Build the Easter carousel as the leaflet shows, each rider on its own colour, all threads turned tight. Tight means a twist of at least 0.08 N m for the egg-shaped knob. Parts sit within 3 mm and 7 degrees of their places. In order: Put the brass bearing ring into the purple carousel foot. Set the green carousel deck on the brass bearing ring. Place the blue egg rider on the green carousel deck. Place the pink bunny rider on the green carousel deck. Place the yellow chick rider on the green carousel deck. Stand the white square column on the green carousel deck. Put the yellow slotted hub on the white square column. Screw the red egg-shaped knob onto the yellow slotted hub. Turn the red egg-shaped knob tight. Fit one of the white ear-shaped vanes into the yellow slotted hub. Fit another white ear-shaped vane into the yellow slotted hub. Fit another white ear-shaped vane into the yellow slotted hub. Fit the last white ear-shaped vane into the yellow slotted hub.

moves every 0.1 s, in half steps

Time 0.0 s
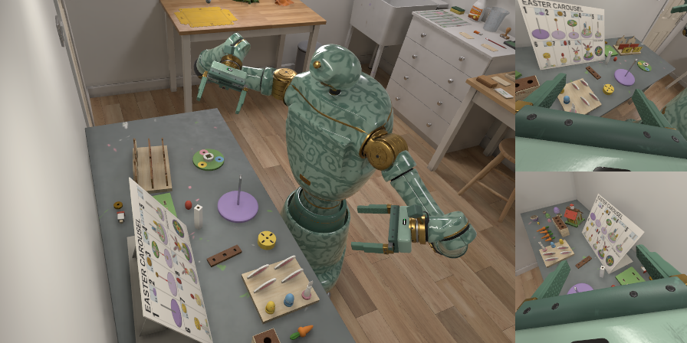C543 R485659487482543412403476508110e465680584 L578682399412539528529496596110e659715419

hold
R503492501 L501492502e508488503
R504476503e505476506 L504476503e522462507
R505460504498500501500e510460511 L505460504498500501500e530442509
R503450505e511454508 L505452504e527434509
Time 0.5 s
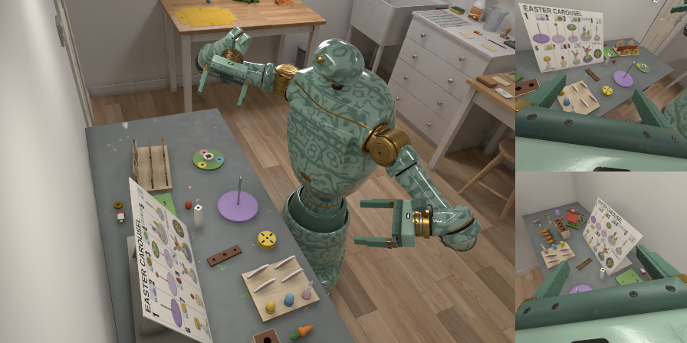C543 R485653488482543411403476508110e466675585 L579676400412539528529496596110e663707420

R501450502e512454505 L500452500e521434505
R499458498e512458505 L498458496e517438507
R497472499e512466510 L499470498e516448510
R497490499502500499500e506480508 L499486498502500499500e514464509
hold
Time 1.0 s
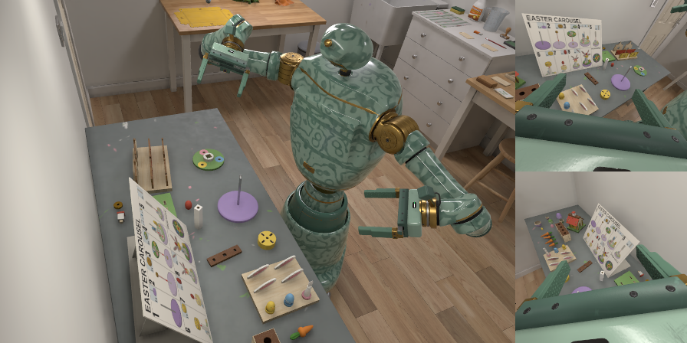C543 R485645488482544412403476508110e469665587 L578668399413539529529496596110e668691422

L497502499
hold
hold
hold
B499496505
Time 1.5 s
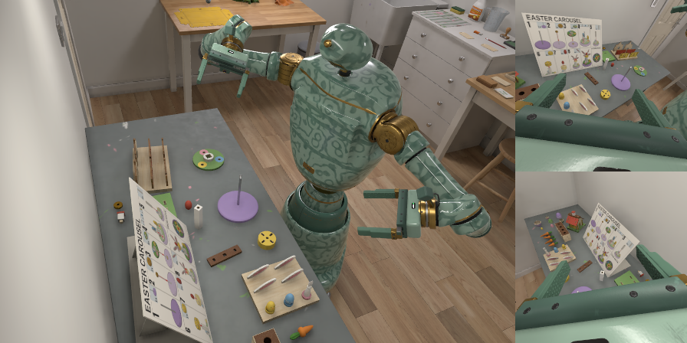C543 R485645487482544412403476507110e469665587 L578668399413539528529495596110e668692422

B499487517
B498476531
L498496505 B497467543
B497459553
B497453561
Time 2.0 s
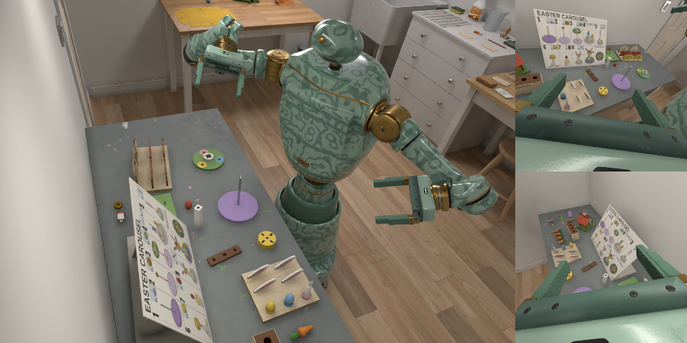C543 R485645484496544410403476492110e455665581 L590668411409539515514496599110e674692444

B497449565
B497448567
B497448567
B497451563
B497457556
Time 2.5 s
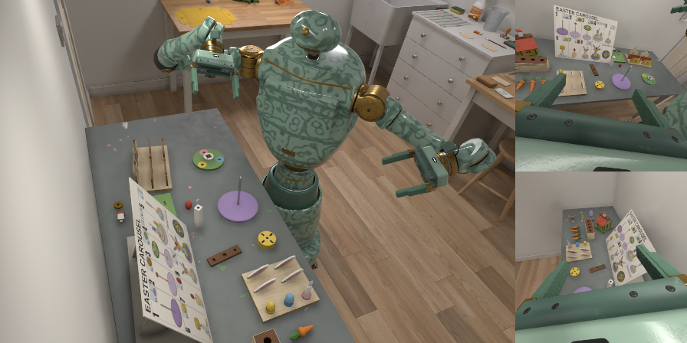C543 R484645478519544412408476469110e432665565 L605668434408539491489496599110e678692487

B497464547
B498473535
B498483523
hold
hold
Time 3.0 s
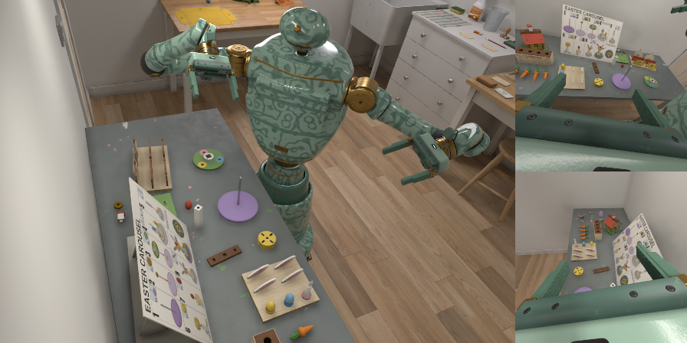C543 R485645476527544414411476460110e422665555 L609668444410539483479496598110e677692507

hold
hold
hold
hold
hold
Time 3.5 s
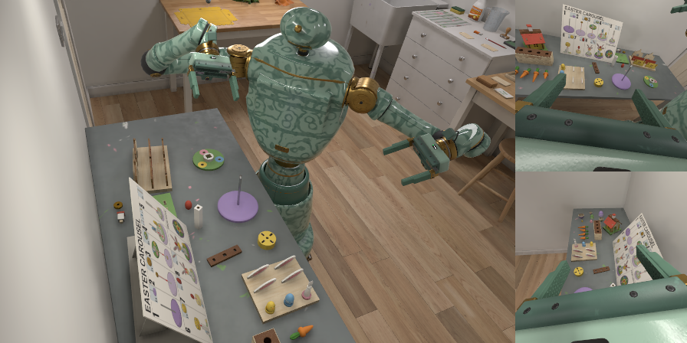C543 R485645476527544414411476460110e423665556 L609668443410539483480496598110e677692507

hold
hold
R487514500502500499500
R470530500504500500500
R453546500506502499500
R441558499508502498500
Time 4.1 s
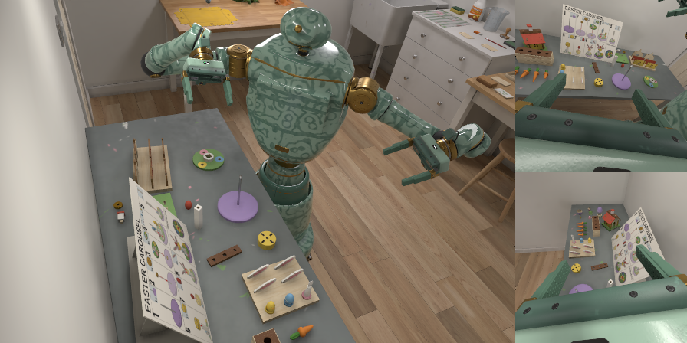C543 R479651475527546415411478460110e421669561 L609668443410539483480496598110e677692507

R433570497510502497500
R428574497510502497500
R427574498511502499500
R427574498511502499460
R427576498510502497460
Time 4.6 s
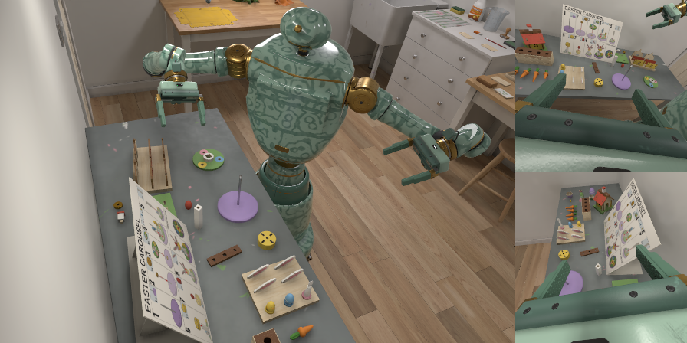C543 R459672474527553420410484459095e418677576 L609668443410539483480496598110e677692507

R425576499510502497465
R427574498511502499500
R427576498512502498500
R427574498512502498500
R427574498511504499500
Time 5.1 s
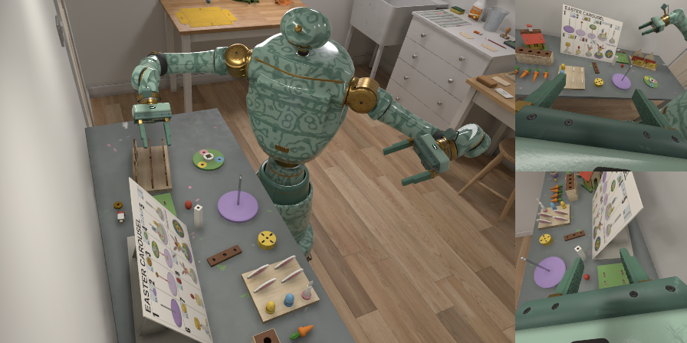C543 R438693472527561426409490459060e419681583 L609668443410539483480496598110e677692507

R428574499511504499500
R428576499511502499500
R427576498510502497500
R427574498510502497500
R427574498511502499500
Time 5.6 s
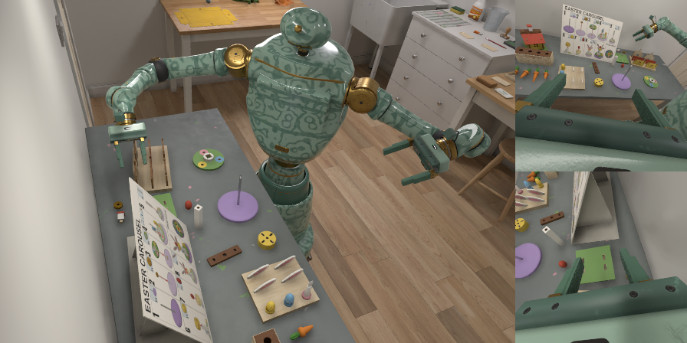C543 R418714471527567431408497460060e420686579 L609668443410539483480496598110e677692507

R430572496511504499500
R444570496509504500500
R460562496507502501500
R476546497
R491532496
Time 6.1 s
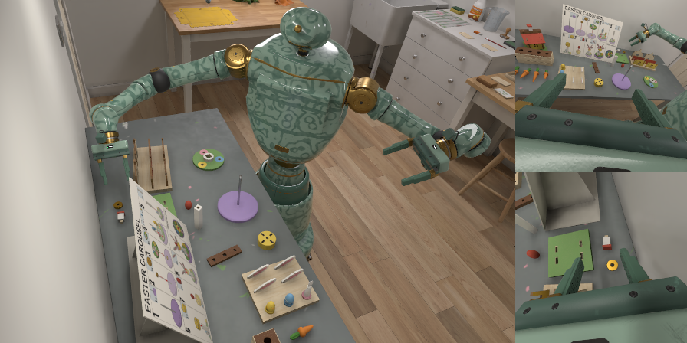C543 R404732470527572436408500461060e422691570 L609668443410539483480496598110e677692507

R499516498
hold
R500498500
hold
R500502500
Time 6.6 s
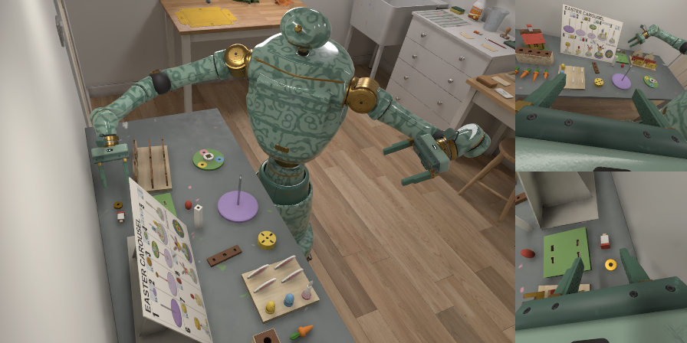C543 R404735469526572436408500462060e422692570 L609668443410539483480496598110e677692507

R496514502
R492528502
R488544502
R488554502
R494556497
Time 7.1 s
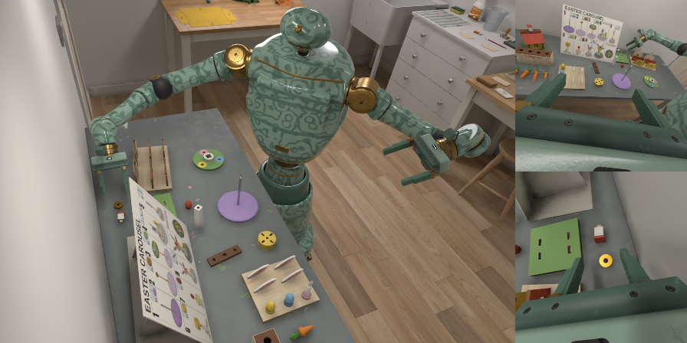C543 R401746470527572436408500461060e424696567 L609668443410539483480496598110e677692507

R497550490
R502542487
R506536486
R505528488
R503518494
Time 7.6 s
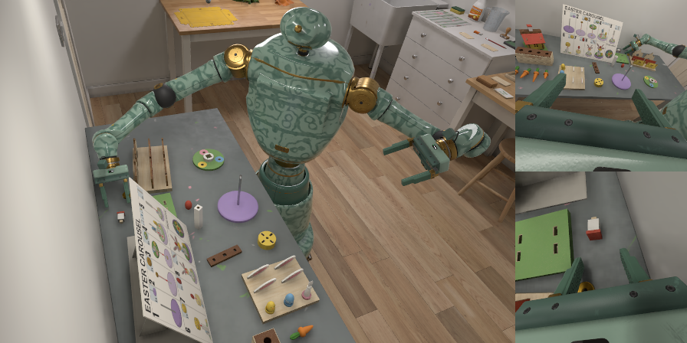C543 R402756466527572436408500461060e428701560 L609668443410539483480496598110e677692507

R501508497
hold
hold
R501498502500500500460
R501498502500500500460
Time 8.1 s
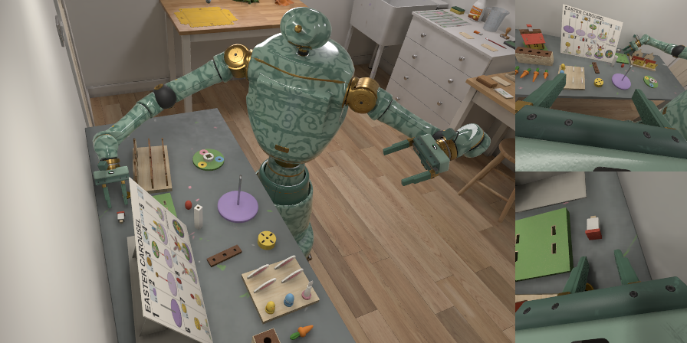C543 R402757466527572436408500462027e428701560 L609668443410539483480496598110e677692507

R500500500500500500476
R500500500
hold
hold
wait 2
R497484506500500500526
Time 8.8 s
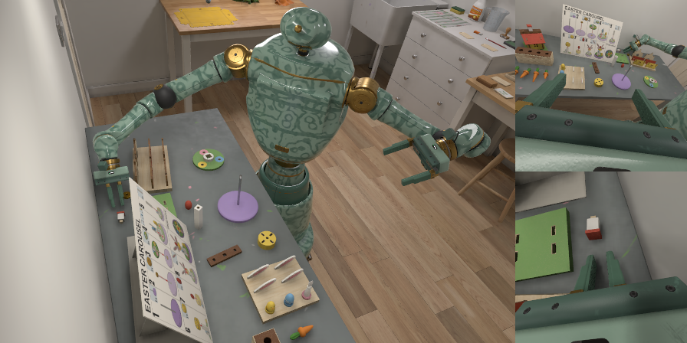C543 R402757466527572436408500462019e428701559 L609668443410539483480496598110e677692507

R494472514
R489478535
R484492551499500498531
R482502557
R486504555
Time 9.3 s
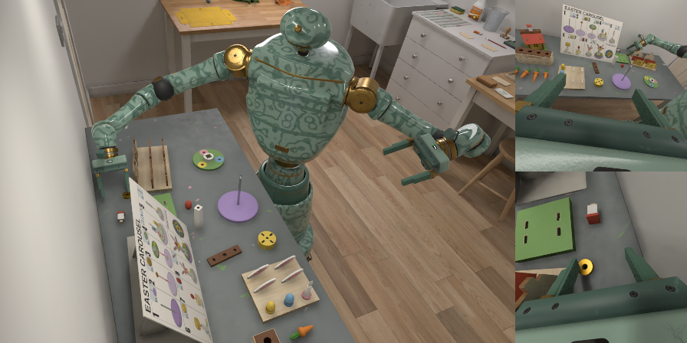C543 R398754477527572436408500462076e425699570 L609668443410539483480496598110e677692507

R490506546
R492506533
R498504517
hold
R500500500
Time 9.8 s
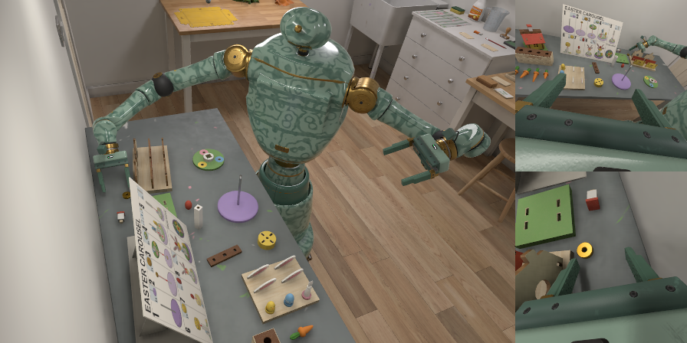C543 R397755483527572436408500462076e424699576 L609668443410539483480496598110e677692507

hold
R502500499
R506506495
R510512488501500502500
R511510483
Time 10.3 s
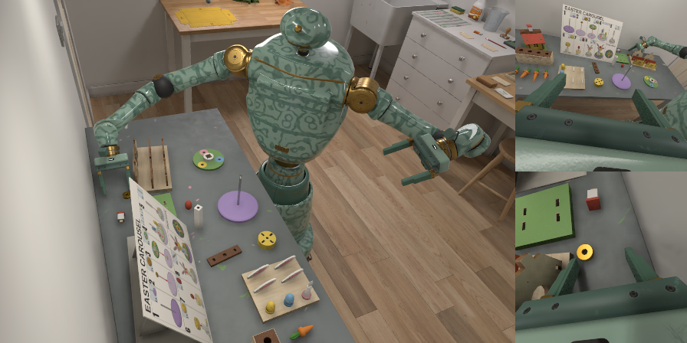C543 R398756481527572436408500462076e424699575 L609668443410539483480496598110e677692507

R511504478
R510500479
R508500480
R507500483
R505498488
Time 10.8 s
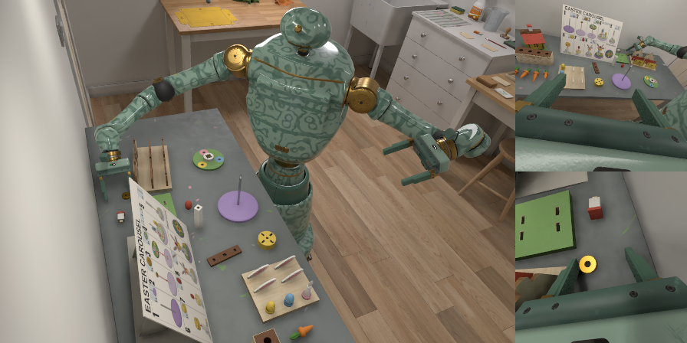C543 R401757476526572436408500462076e425701570 L609668443410539483480496598110e677692507

R502498495
hold
hold
R500500500500500500460
R502500499500500500460
R502500499500500500460
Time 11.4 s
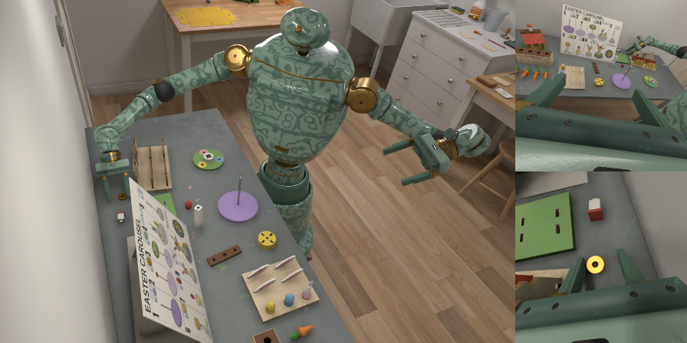C543 R401757475526572436408500462037e425701570 L609668443410539483480496598110e677692507

R500500500500500500482
hold
hold
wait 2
R501478502
R501454502
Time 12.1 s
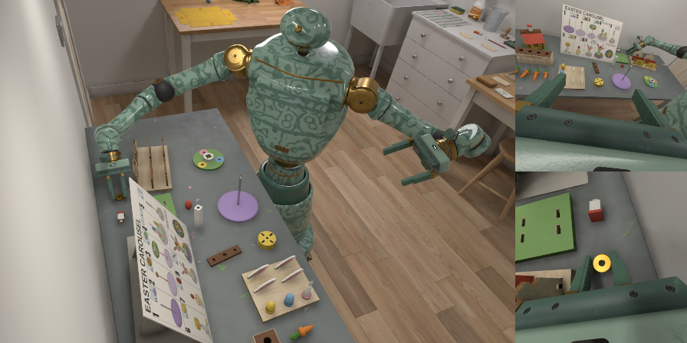C543 R401755475526572436408500462029e425700570 L609668443410539483480495598110e677692507

R500430500500498500500
R500412500499496498500
R503400501499492498500
R508394503500490500500
R530400500500488500500
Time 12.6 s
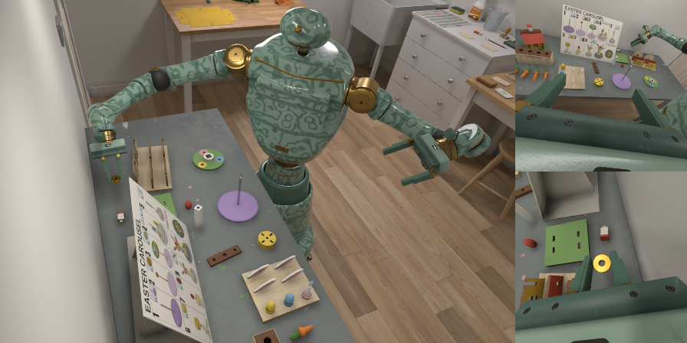C543 R402731475530572437410500457029e421690573 L609668443410539483480496598110e677692507

R555414501500488500500
R581440503500488500500
R599464505499488498500
R610478504499488498500
R612482503499488498500
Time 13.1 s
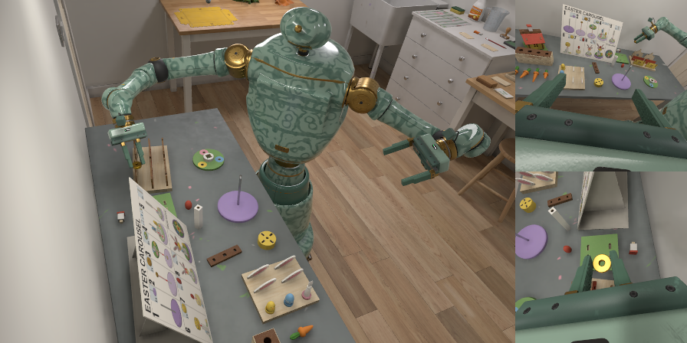C543 R424716476536572441415499448029e419685580 L609668443410539483480496598110e677692507

R612484503499490498500
R609484502499490498500
R612482503501488497500
R612482503502488499500
R611484501500490500500
